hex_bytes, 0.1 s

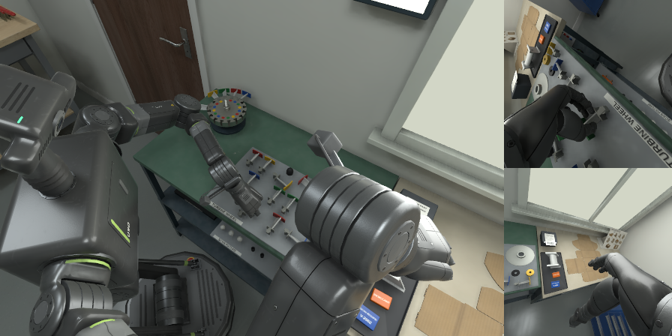R 176 403 140, 0 100 0, 98 0 22, 96, tips 15 -12 123, 21 106 124, 4 106 125, -13 107 122, -28 104 102. L -30 908 497, 0 93 37, -71 -26 65, 15, tips 15 -32 125, 23 -62 125, 6 -62 125, -10 -40 66, -22 -39 59. Base. Camera 943, -1 80 59, 100 1 0

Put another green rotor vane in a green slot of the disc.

8008008008008008000008008008008008008008008008008008008008008008008057FC813800800800E897FF7DA80080D81A80D80081D80D800800800800800800800800800
